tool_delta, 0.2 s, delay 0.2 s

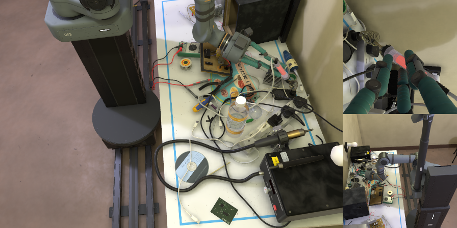R 311 777 634, 85 25 -47, 47 -77 43, 24. Base. Camera 1671, -8 85 52, 100 9 0

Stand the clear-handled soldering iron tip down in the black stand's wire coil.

R500500500500500500545
